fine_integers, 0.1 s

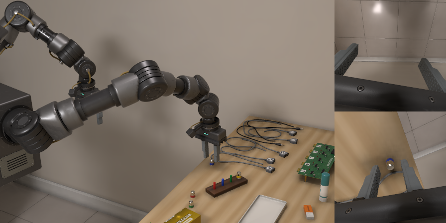R 627 -510 35, 8 0 -100, 0 100 0, 38. L 456 -35 122, 0 0 -100, 0 100 0, 110. Camera -609 -1456 884, 67 63 -39, 67 -74 -3
62700,-50988,3499,15,30570,56,3823,45594,-3487,12181,5,-31412,-9,11000

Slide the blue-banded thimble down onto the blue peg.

62860,-50993,2148,21,30513,-46,3823,45584,-3485,12179,3,-31417,-4,11000
